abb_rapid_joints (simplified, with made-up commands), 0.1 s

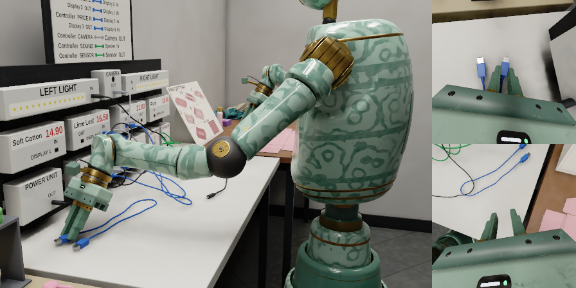R joints -11 51 26 138 99 -105 29, 373 -348 155, 46 25 -85, 50 -87 1, 28. L joints 46 30 -24 62 36 -99 103, 598 488 18, 23 51 -83, 92 -39 1, 15. Torso joints 333. Base. Camera 36 1252 425, 27 -94 -22, -96 -28 0
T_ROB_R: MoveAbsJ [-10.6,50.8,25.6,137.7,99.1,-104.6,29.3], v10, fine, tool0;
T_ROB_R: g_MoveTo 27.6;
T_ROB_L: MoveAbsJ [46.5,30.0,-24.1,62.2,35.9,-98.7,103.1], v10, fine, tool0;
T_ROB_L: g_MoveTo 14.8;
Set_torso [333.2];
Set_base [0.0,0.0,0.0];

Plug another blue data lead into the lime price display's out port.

T_ROB_R: MoveAbsJ [-10.7,50.8,25.6,137.7,99.1,-104.6,29.3], v10, fine, tool0;
T_ROB_L: MoveAbsJ [46.2,30.5,-22.0,66.2,37.6,-103.1,103.8], v200, fine, tool0;
T_ROB_L: g_MoveTo 0.0;
Set_base [0.1,0.0,0.0];
